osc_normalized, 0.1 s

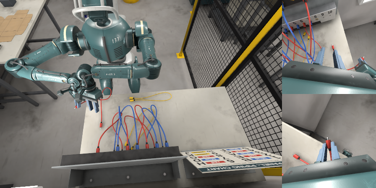R 374 -228 80, 27 -27 -92, -76 -64 -4, 14. L 478 -68 225, 44 -5 -90, -44 -88 -16, 28. Base. Camera 785 173 887, -49 1 -87, 7 100 -2

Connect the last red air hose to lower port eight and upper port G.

[0.024, -0.026, -0.016, 0.003, -0.001, 0.029, 1.00, 0.042, -0.016, -0.154, 0.000, 0.000, 0.000, 0.49, 0.000, 0.000, 0.000]
